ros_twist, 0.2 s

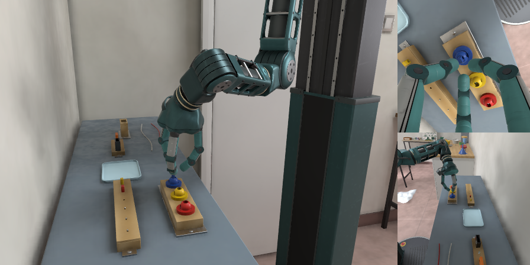R 398 29 77, 5 -16 -99, -31 94 -17, 17, tips 0 -17 153, 14 8 153, -14 8 153. Camera 669 640 347, -45 -85 -28, -88 47 1

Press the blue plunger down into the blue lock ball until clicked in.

twist: {linear: {x: -0.013, y: 0.028, z: 0.009}, angular: {x: -0.38, y: -0.18, z: -0.03}}
gripper: {position: 0.017}
thumb: {thumb_x: 0.000, thumb_y: 0.000, thumb_z: 0.000}
index: {index_x: 0.000, index_y: 0.000, index_z: 0.000}
middle: {middle_x: 0.000, middle_y: 0.000, middle_z: 0.000}
